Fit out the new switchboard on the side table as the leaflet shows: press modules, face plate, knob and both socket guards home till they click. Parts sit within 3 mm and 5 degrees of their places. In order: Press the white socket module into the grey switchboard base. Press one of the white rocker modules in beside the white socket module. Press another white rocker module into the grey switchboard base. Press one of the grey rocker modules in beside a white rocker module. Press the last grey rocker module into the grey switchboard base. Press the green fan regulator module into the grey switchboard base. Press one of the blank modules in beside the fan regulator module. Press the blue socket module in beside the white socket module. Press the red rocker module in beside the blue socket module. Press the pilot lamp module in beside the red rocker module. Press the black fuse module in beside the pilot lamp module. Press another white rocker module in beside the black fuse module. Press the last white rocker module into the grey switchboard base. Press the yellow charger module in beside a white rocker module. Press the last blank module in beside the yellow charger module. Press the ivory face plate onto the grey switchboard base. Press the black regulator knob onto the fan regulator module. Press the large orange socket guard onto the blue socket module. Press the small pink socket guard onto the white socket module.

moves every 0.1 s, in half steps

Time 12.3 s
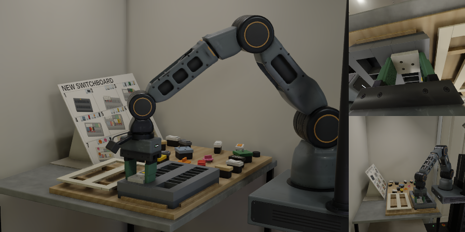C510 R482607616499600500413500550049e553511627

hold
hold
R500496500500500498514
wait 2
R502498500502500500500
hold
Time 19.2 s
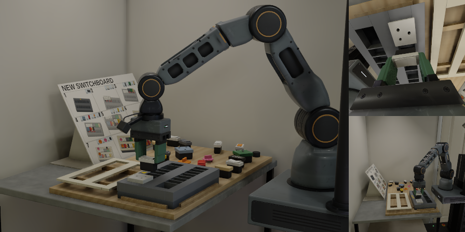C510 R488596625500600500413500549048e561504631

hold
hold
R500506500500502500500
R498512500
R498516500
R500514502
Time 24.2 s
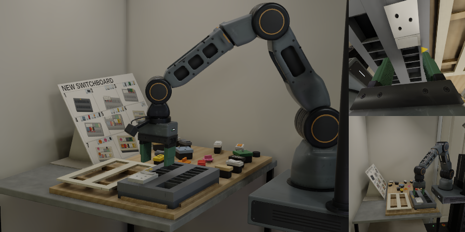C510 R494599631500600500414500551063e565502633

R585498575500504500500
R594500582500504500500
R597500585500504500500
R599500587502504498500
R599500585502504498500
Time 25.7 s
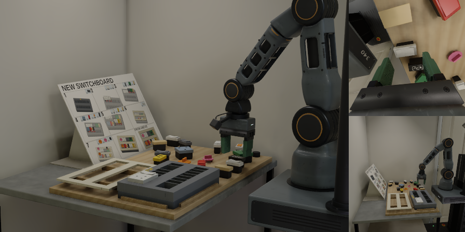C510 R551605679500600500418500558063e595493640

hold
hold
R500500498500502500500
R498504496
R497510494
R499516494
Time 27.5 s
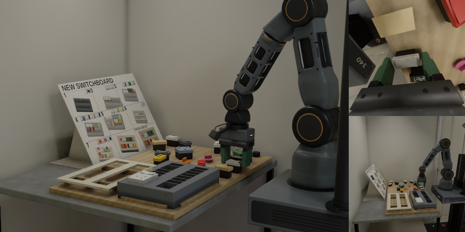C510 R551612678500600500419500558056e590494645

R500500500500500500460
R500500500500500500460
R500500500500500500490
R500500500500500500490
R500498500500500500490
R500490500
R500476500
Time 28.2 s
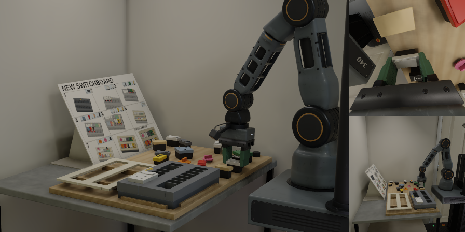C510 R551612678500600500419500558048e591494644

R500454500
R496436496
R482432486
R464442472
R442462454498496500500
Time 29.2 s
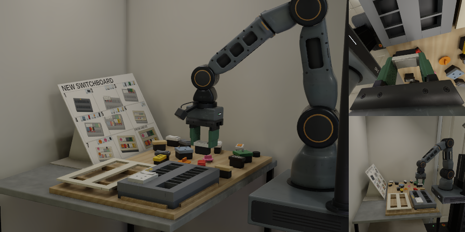C510 R523593656501600500416500555048e589494638

R400502419498494502500
R402502419498494502500
R406502424
R416504433500496500500
R438508449
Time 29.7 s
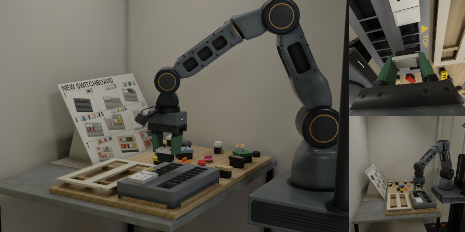C510 R499593637501600500414500551048e569500635

R458512465498498502500
R478514482
R491512493
R498506498
hold
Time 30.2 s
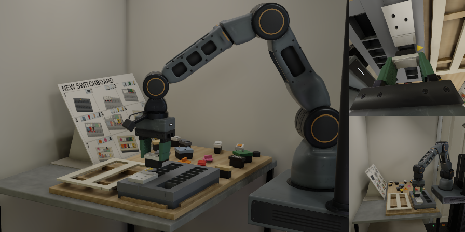C510 R491596631500600500413500550048e564503633

hold
R500506500
R500512500
R500518500
R502520500
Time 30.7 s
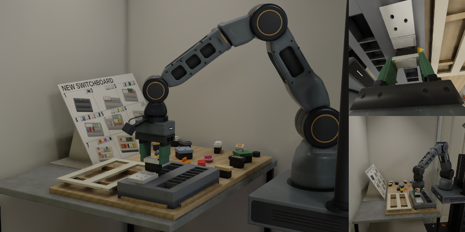C510 R491599631500600500413500550048e563503633

R502518500
R500516500
R498518500
R500520500
R500518500
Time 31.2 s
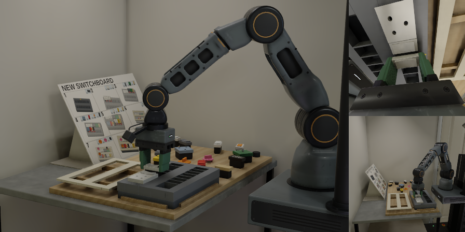C510 R491604631500600500413500550048e560505633

R500516502
R500514502
R500512502
R502514502
R502516500
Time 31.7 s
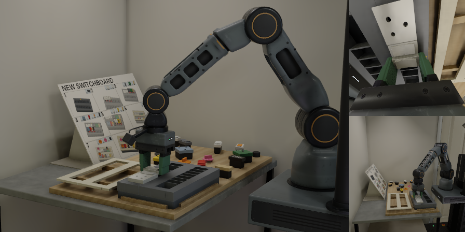C510 R491606631499600499413499550048e559505633

R502518500
R502520500
R500520502
R500520502
R500524502
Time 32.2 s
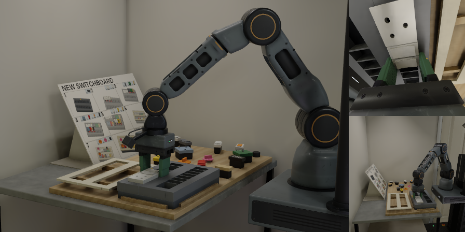C510 R491607631500600500413500550048e558506633

R502526502
R502528502
R502526502
R502516502
R502506502
R502502502
R502500502
hold
R502498502
hold
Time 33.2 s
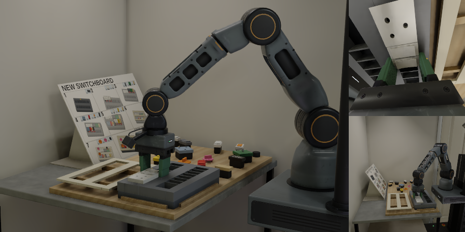C510 R491607631500600500413500550048e559506633

hold
R500498500500500500515
hold
hold
hold
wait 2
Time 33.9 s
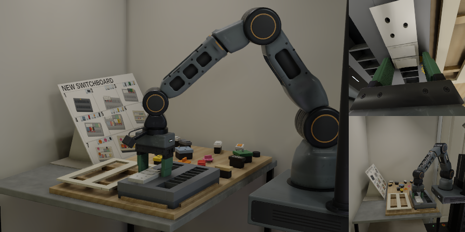C510 R491607631500600500413500550063e559506633

hold
R500494500
R500484502
R501470506
R502462516500498500500
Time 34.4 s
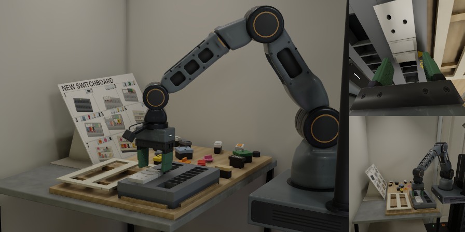C510 R491602632500600500413500550063e561505633

R502470536500494500500
R503484560500492500500
R502492586500488500500
R504498606500486500500
R506500616502484500500
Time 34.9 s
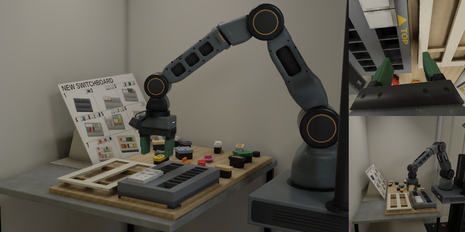C510 R492599653500600499409500540063e563503640

R506500620502484500500
R506500622500484500500
R507502624500484500500
R505502624502484500500
R504502620502486500500
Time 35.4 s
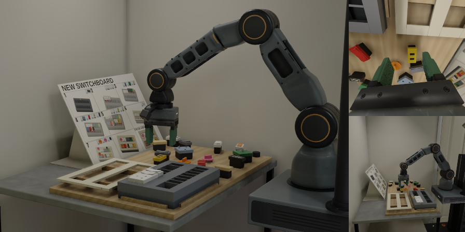C510 R494599687500600499403500526063e561507653

R505504608502486500500
R505508592502488500500
R502518566502490502500
R501528542
R500526520500498500500
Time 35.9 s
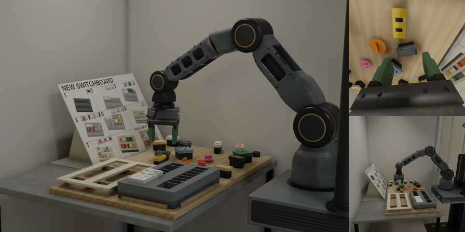C510 R495603706500600500402500517063e558513664

R501516506
R500506500
R500502500
hold
hold
R500510498
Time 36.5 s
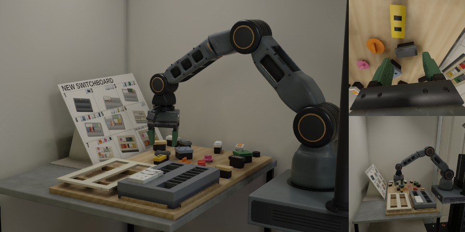C510 R495605707500600500401500517063e557514665

R500518498500498500500
R500526500
R500528500
R500524500
R500518500
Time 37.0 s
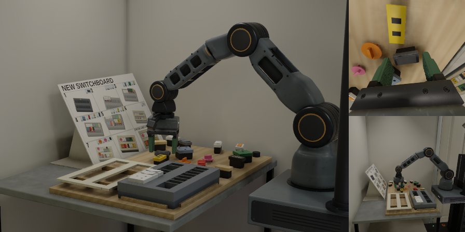C510 R495611707500600499401500516063e555516666

R500510500
hold
hold
R500500500502500500460
R500500500500500500460
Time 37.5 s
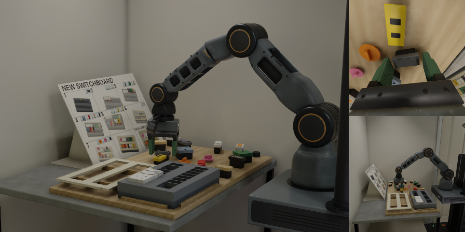C510 R495613707500600500401500516063e555517666

R500500500500500500460
hold
hold
R500500500500500500460
R500500500500500500490
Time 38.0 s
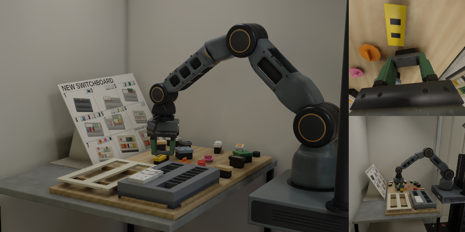C510 R495613707500600500401500516048e554517666

R500500500500500500490
R500498500500500500490
R500490500
R500476500
R502456498
R502442496
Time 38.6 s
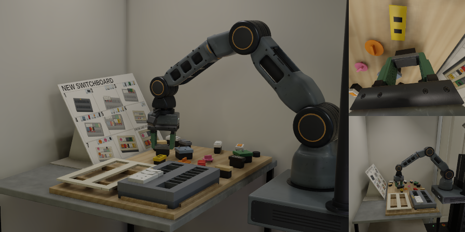C510 R495605706500600500401500516048e556515665

R500436482500504500500
R500440462500506500500
R501460437498510498500
R500478415498512500500
R498490396500514500500
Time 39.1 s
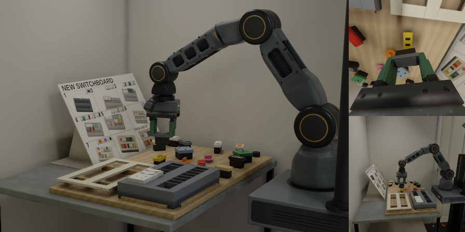C510 R495594690499600500403499525048e562507656

R498496383500516500500
R500500377498518498500
R500502377498518500500
R500500379498516500500
R500500381498516500500
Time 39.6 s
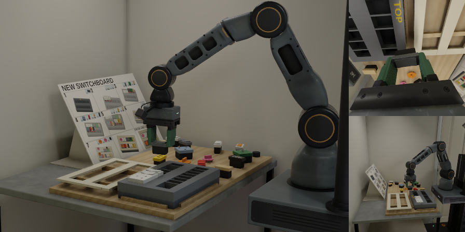C510 R494594657500600500408500540048e566502643

R499500389498516500500
R499502405500514498500
R500508430500510498500
R498514452498508500500
R499512476
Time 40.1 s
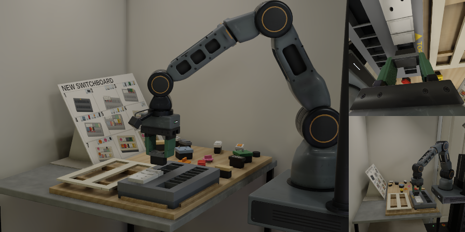C510 R494596636500600500413500550048e567501635

R499508492
hold
hold
hold
R500506502
R502512502500502500500
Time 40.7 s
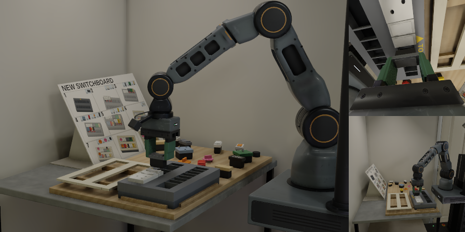C510 R494597636500600500413500550048e566502635

R502516502
R500516502
R500516500
R500516500
R500518500
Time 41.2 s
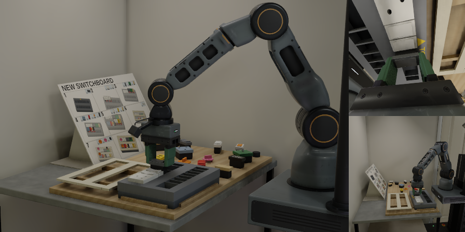C510 R494602636500600500414500550048e564503635

R500520500
R500518500
R500516500
R500514500
R500512500
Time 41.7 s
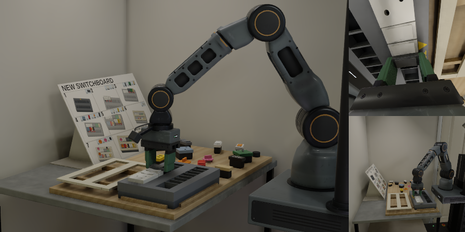C510 R494605636499600500414500550048e562504635

R500514500
R500516500
R500518500
R500520500
R500518500
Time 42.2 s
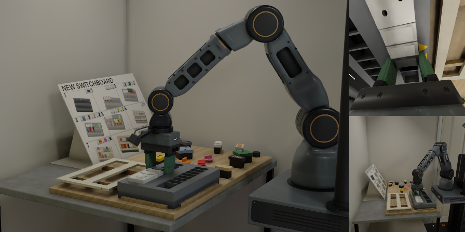C510 R494607636499600500414500550048e561504635

R500518500
R500522500
R500526500
hold
R500524500
R500514500
R500504500
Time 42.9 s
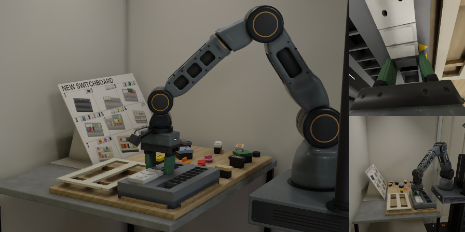C510 R494607636500600500414500550048e561505635

R500500500
R500498500
hold
hold
R500498500500500500515
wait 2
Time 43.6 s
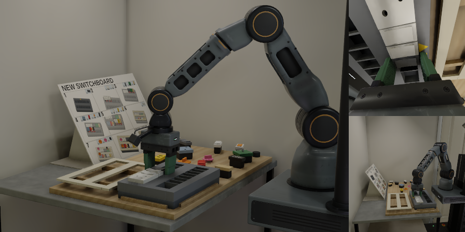C510 R494607636500600500414500550059e561504635

hold
hold
hold
R502496500
R502488500
R500476504
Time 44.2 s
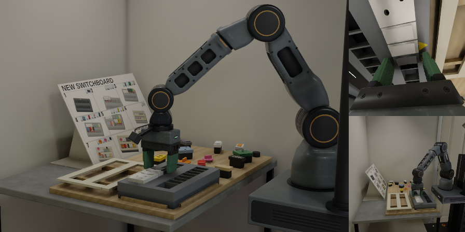C510 R494605636500600500414500550063e562504635

R501464512500502500500
R504466530500504500500
R508478551500506500500
R511490577500510500500
R516498603500514500500
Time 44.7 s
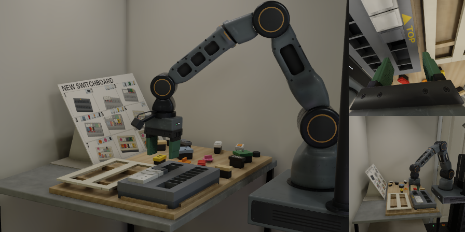C510 R496599648500600500416500555063e566501639

R518500619500516500500
R519500623500516500500
R519500625502516500500
R521502624502516498500
R519500627502516500500
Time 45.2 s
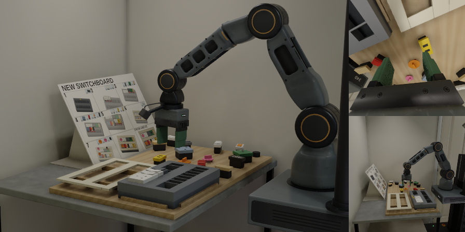C510 R502599685500600499427500568063e567503651

R519500627502516500500
R519500627502516500500
R519500625500516500500
R519500627500516500500
R519502627502516500500
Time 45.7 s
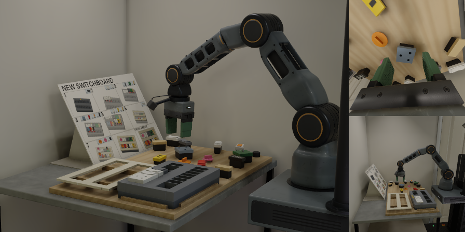C510 R508599719500600499438501579063e565510667

R516504619502516500500
R514504605502514500500
R512512585502512500500
R509524559502508500500
R504528534502504500500
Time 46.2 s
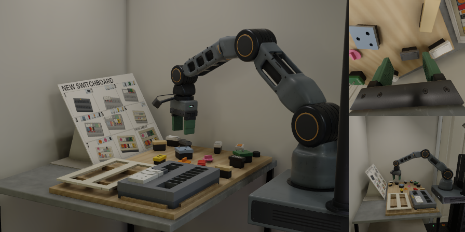C510 R512602743500600500447500585063e562521681

R500522514
R498514502500502500500
R500506500
hold
hold
hold
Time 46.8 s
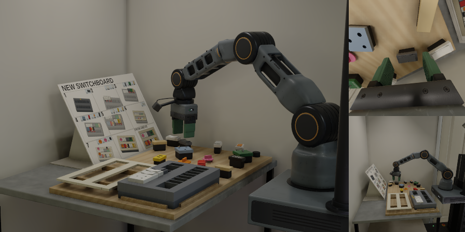C510 R512605744500600500448500585063e562523682

R500508500
R502518498
R502526498
R500528500
R500524500
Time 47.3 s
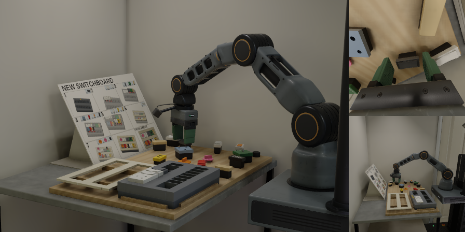C510 R512610743500600500448500585063e561525683

R500518500
R500510500
hold
hold
hold
R500500500500498500460
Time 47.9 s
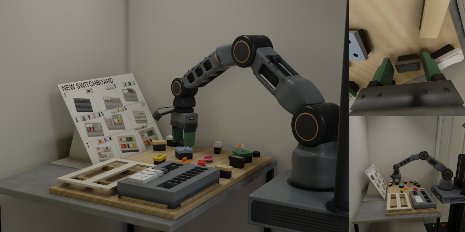C510 R512613743500600500448500585063e561526684

R500500500500498500460
R500500500500500500460
hold
hold
R500498500500500500460
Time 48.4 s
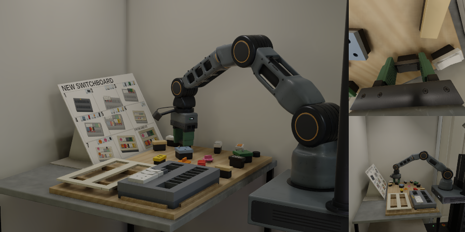C510 R512613743500600500447500585049e561526684

R500500500500500500490
R500500500500500500490
R500494500500500500490
R500484500
R500466500
R500444498500502500500
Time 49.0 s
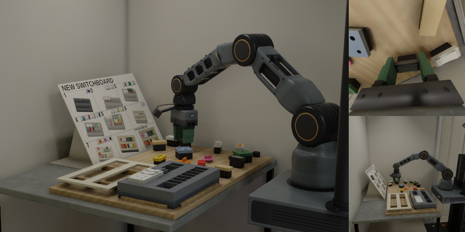C510 R512610743500600500447500585048e561524683

R499434488500510500500
R497438472500522500500
R492452451500538500500
R490472429498556500500
R487488411498568500500
